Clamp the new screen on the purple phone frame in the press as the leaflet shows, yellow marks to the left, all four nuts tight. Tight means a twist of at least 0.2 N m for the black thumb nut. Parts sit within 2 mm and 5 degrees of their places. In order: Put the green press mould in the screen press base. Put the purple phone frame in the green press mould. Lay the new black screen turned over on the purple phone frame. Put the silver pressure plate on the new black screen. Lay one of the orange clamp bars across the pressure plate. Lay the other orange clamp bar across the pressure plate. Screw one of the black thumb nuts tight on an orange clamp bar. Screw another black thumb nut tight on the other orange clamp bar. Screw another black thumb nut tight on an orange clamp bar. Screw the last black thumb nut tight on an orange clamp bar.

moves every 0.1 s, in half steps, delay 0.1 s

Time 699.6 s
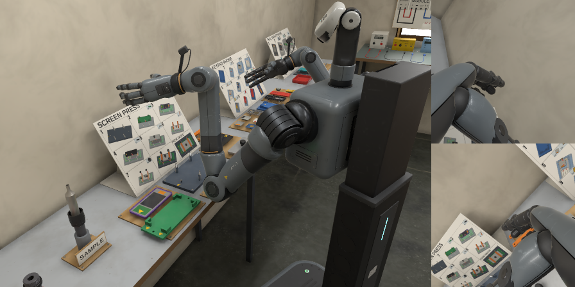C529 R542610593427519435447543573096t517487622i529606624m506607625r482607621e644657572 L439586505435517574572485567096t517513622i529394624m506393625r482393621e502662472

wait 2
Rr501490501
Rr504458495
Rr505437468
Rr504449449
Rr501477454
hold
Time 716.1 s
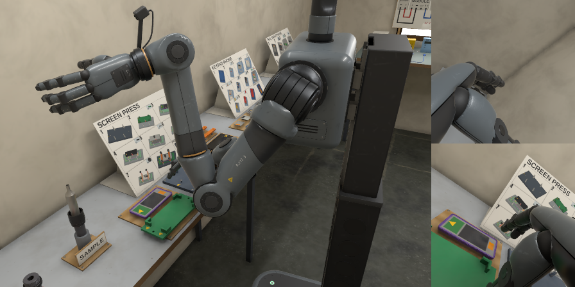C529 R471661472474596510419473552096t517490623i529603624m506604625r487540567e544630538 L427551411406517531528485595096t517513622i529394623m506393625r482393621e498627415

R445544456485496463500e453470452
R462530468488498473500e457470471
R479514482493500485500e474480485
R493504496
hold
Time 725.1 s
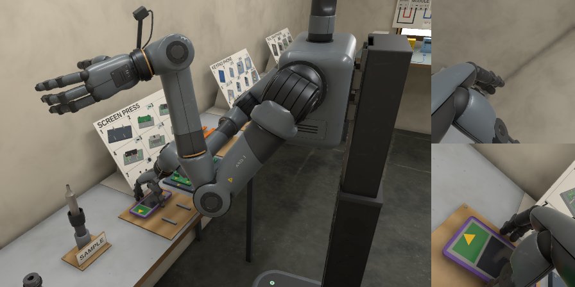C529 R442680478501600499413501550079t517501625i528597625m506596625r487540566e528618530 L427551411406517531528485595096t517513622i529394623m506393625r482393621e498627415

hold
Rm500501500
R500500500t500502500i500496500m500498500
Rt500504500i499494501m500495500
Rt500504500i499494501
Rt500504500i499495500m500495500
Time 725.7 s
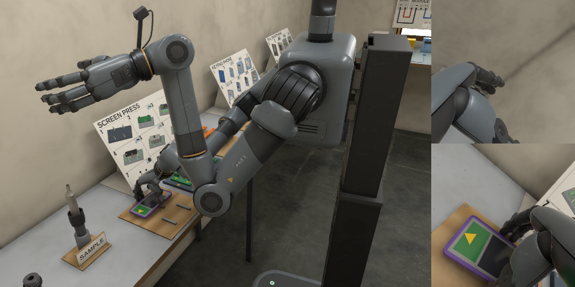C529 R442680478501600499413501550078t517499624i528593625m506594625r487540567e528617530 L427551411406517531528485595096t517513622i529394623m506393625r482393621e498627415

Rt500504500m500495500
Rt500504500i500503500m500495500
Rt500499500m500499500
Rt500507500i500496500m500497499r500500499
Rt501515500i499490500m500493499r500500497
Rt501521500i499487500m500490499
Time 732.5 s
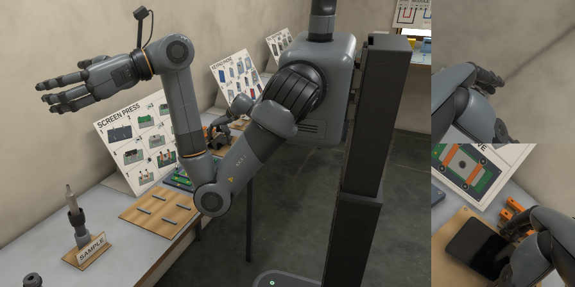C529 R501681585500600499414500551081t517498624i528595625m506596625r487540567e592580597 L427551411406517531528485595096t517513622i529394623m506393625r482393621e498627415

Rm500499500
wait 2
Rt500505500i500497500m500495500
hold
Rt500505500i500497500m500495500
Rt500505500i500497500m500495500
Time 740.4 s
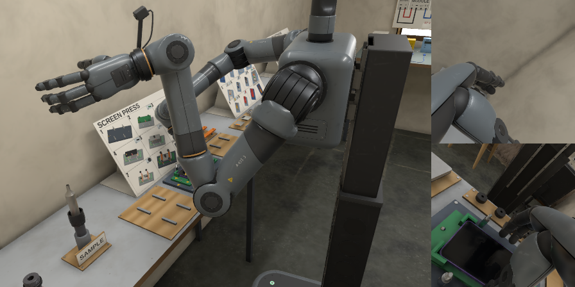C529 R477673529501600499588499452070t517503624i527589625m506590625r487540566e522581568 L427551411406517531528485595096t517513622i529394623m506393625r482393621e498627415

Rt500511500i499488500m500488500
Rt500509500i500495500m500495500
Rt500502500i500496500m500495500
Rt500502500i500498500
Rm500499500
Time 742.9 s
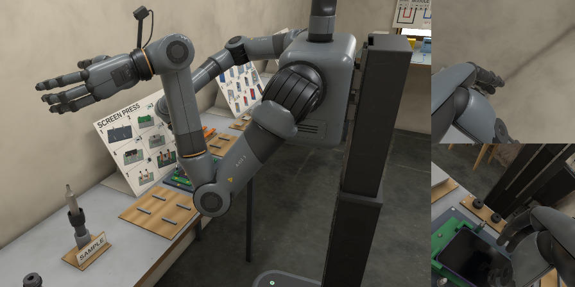C529 R478667529501600500588499452036t517520624i526573625m506573625r487540567e522577570 L427551411406517531528485595096t517513622i529394623m506393625r482393621e498627415

hold
R511500510500520500500e514490520
R525500521500544500500e539484547
R538500532499562502500e563484568
R546500539499574502500e578480573
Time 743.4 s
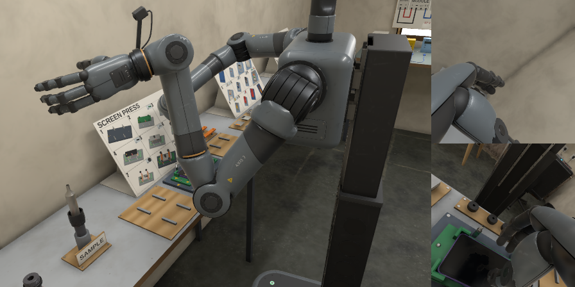C529 R480666531501600500579499439036t517520624i526573625m506573625r487540567e526575575 L427551411406517531528485595096t517513622i529394623m506393625r482393621e498627415

R546498543499582502500e588470570
R547500541498584499500e595472562
R548500540497584501500e602470554
R548500540499582502500e598462542
R548500540500582500500e595462530
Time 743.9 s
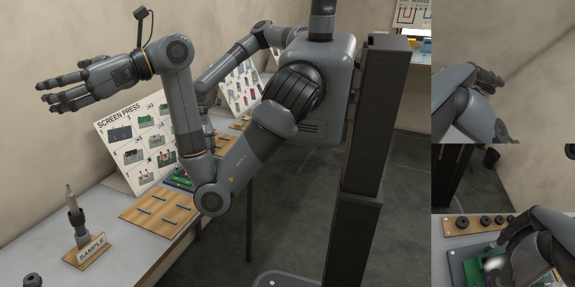C529 R493667541500600500515500401036t517520624i526573625m506573625r487540567e551567593 L427551411406517531528485595096t517513622i529394623m506393625r482393621e498627415

R545498541499580502500e588462520
R541500535499568502500e575462511
R533500528499558502500
R528500524500552500500
R525500519500544500500
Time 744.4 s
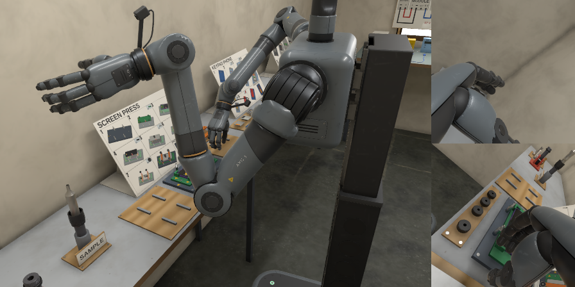C529 R504667551500600500448500415036t517520624i526573625m506573625r487540567e573557598 L427551411406517531528485595096t517513622i529394623m506393625r482393621e498627415

R523500514497536501500
R523500514497534501500
R522500516500534500500
R521500518500534500500
R521502520500538500500
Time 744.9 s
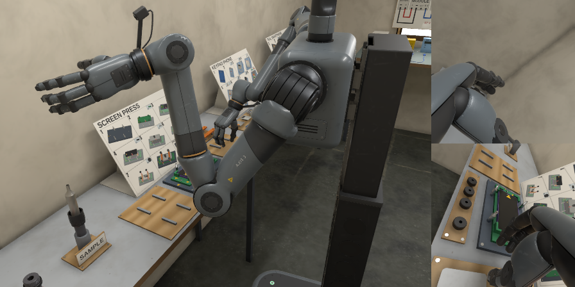C529 R511666556500600500418500442036t517520624i526573625m506573625r487540567e592560597 L427551411406517531528485595096t517513622i529394623m506393625r482393621e498627415

R525502521502542501500
R526502522502542501500e544506490
R528502522500546500500
R533502528497560501500
R541502533499574502500
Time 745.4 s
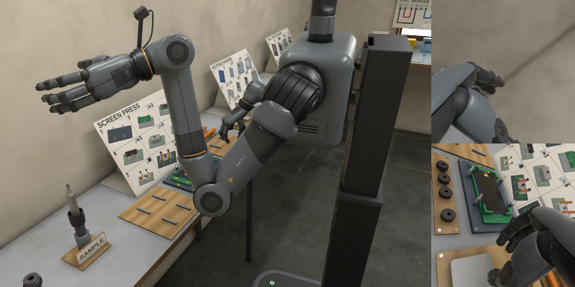C529 R517666562500600501403500475036t517520624i526573625m506573625r487540567e602562595 L427551411406517531528485595096t517513622i529394623m506393625r482393621e498627415

R543500534500578500500
R541500535500576500500
R535502529500562500500
R526502522500544500500
R515502512501524498500
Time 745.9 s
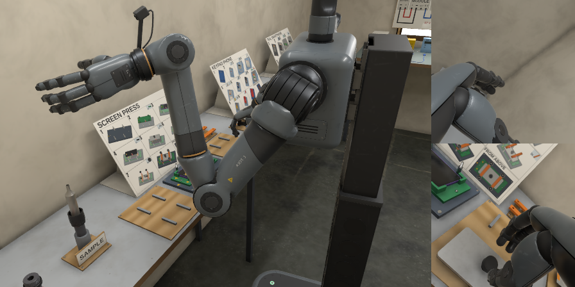C529 R527667571500600500409500541036t517520624i526573625m506573625r487540567e608558593 L427551411406517531528485595096t517513622i529394623m506393625r482393621e498627415

hold
hold
R492516491498500499500
R484530486497502501500
R487536489
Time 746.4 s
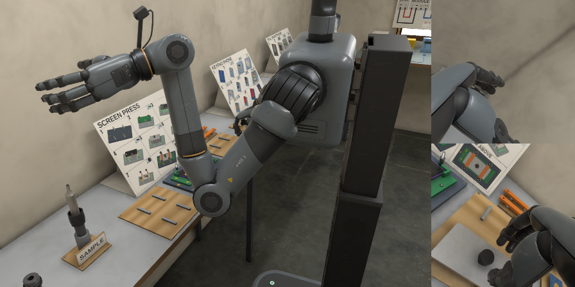C529 R528668572501600500414501551036t517520624i526573625m506573625r487540567e608561593 L427551411406517531528485595096t517513622i529394623m506393625r482393621e498627415

R495534496
R501522498
hold
hold
hold
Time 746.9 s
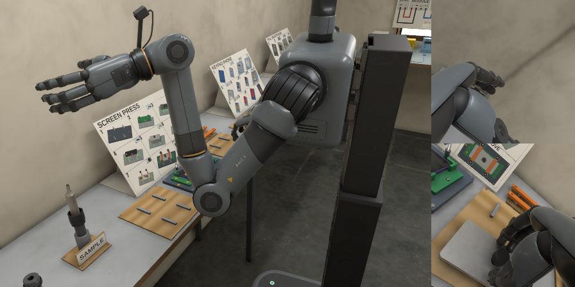C529 R527675570500600499414500551036t517520624i526573625m506573625r487540567e609571593 L427551411406517531528485595096t517513622i529394623m506393625r482393621e498627415

Rt500504500i500497500m500497500
Rt500506500i500495500m500495500
Rt500506500m500495500
Rt500505500i500495500m500495500
Rt500505500i500495500m500495500
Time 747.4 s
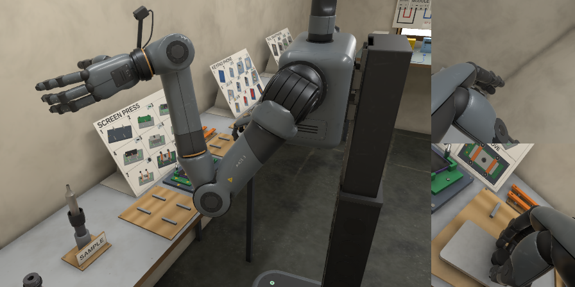C529 R527675570500600499414500551024t517527624i525568625m506567625r487540567e609570593 L427551411406517531528485595096t517513622i529394623m506393625r482393621e498627415

Rt500505500i500495500m500495500
Rt500501500i500499500m500499500
Rt501510497i500495499m500496498r500500499
Rt502520493i499491497m500492496r500500497
Rt503526490i499487496m500488495
R498496499r500500497
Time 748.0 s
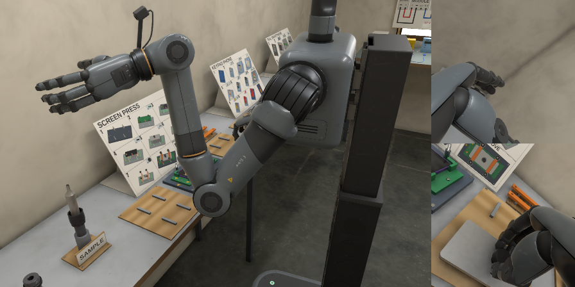C529 R527675570500600499414500551018t517531623i525565625m506565624r487540565e609570593 L427551411406517531528485595096t517513622i529394623m506393625r482393621e498627415

R491474495t503525491i499486496m500487495r500500497
R480452485r500500497
R456450462t503524491r500500497
R433456441e470556507
R420464432r500501497e453582507
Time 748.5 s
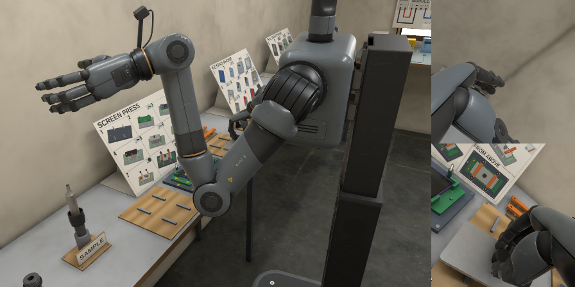C529 R520666564500600499414501552017t516531623i525565625m506564624r487540560e607570594 L427551411406517531528485595096t517513622i529394623m506393625r482393621e498627415

R415474428500500500500e437602500
R413484428e423608491
R415490427r500501498e412600480
R414494424e405592470
R415496427e401576462
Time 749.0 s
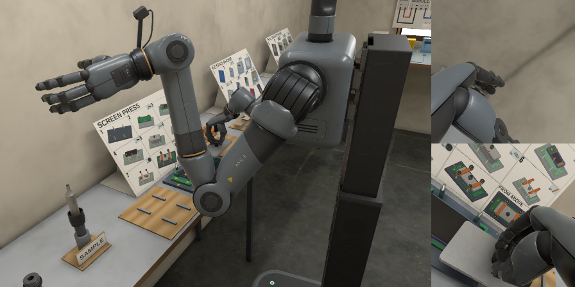C529 R494662543501600499414501551017t516531623i525565625m506564624r487542557e583601590 L427551411406517531528485595096t517513622i529394623m506393625r482393621e498626415

R416498429e403560456
R425502436e414544456
R452514456e444530466
R476526477e475520479
R492520493e492510491
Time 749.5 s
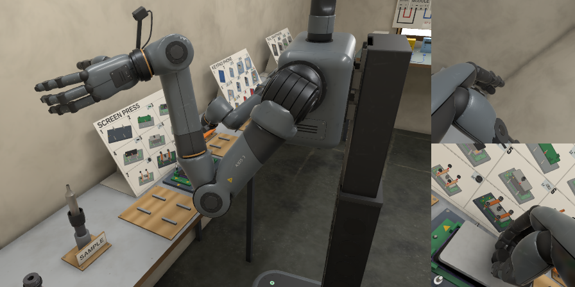C529 R478664529501600500414501551017t516531623i525565625m506564624r486542556e565612581 L427551411406517531528485595096t517513622i529394623m506393625r482393621e498627415

R499510497
R500502500
hold
hold
hold
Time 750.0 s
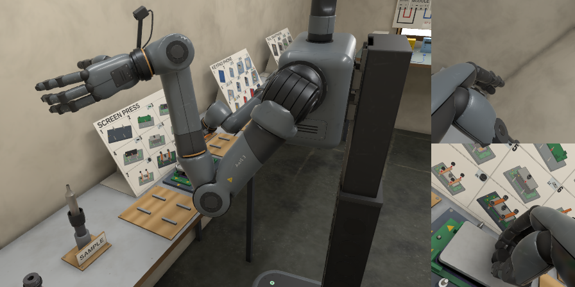C529 R477667529500600500414501551017t516531623i525565625m506564624r486542556e564613580 L427551411406517531528485595096t517513622i529394623m506393625r482393621e498627415

hold
hold
hold
R502498501
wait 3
R501504498501504503500
R501512496502508505500
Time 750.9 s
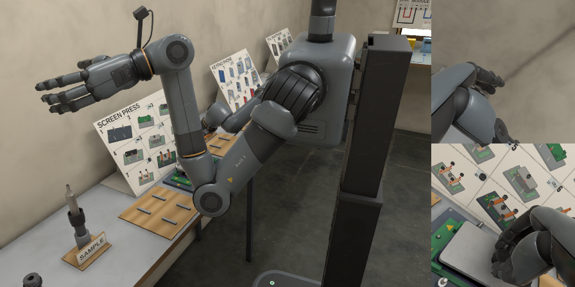C529 R477667529500600500414500552017t516531623i525565625m506564624r486542556e564613580 L427551411406517531528485595096t517513622i529394623m506393625r482393621e498627415

R501520496
R501522496501502503500
R501514498
hold
hold
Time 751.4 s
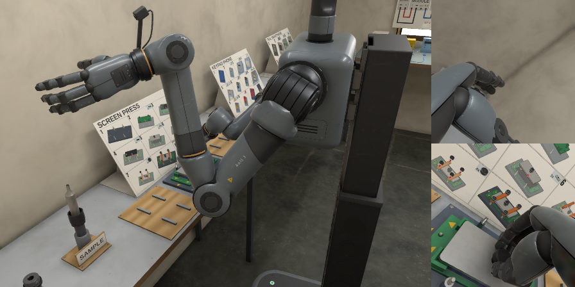C529 R477671528498600501416497555018t516530624i525565625m506565625r486542556e564616578 L427551411406517531528485595096t517513622i529394623m506393625r482393621e498627415

hold
Rt502513497i499493498m500493498
Rt500501500i500499500m500499500
R502498501t500499500i500501500m500501500
R501494503t500499500i500502500m500502500
R502470507506500502500t500499499i500502499m500502499
R504448514514500503500t500498500i500502500m500502500
R506454532532500507500t500497500i500503500m500502500e487480513
R508470549549498512500i500502500r500499504
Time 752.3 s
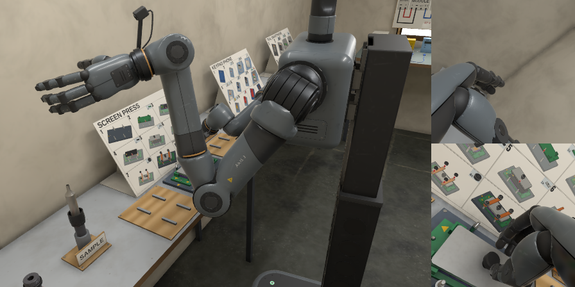C529 R478664531496600509416492554024t516528623i525568625m506568625r486542556e563613580 L427551411406517531528485595096t517513622i529394623m506393625r482393621e498627415

R512480559557498513500m500501500r500499505
R512484563557500513500t501499500r500500506
R514486577549500512500r500499506e507474522
R516490594539498509500i500499500r500499505e524460536
R516496613524498504500e544448545
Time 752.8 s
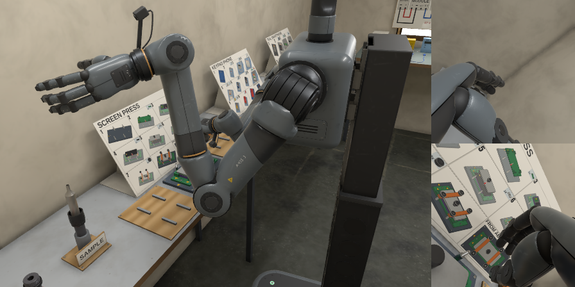C529 R480658548485585551419460542028t517525624i526570625m506569625r487541563e563609583 L427551411406517531528485595096t517513622i529394623m506393625r482393621e498627415

R517500622505498498500e560434548
R517506622487500494500r500500501e567422546
R517514618475500492500e565418537
R512524601460498488500
R508532581448498484500
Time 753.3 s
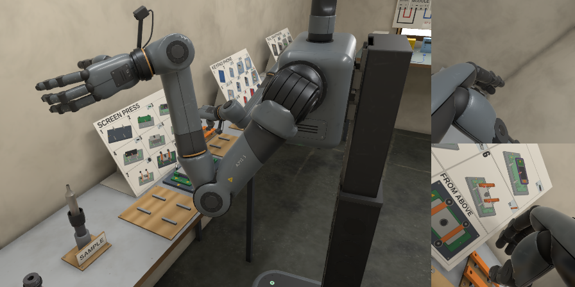C529 R485659581486585552417462541027t517525624i526569625m506569625r487540567e579590595 L427551411406517531528485595096t517513622i529394623m506393625r482393621e498627415

R509534573444500483500
R508532570446500486500
R504524556457500490500
R503516541468500493500
R501508522482500496500
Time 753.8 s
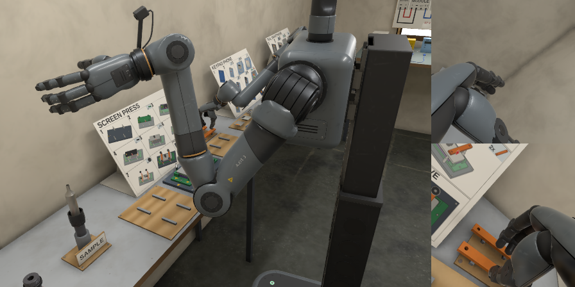C529 R488669600499600504414498551027t517525624i525569625m506569625r487540567e586575598 L427551411406517531528485595096t517513622i529394623m506393625r482393621e498627415

hold
R501500498
hold
hold
hold
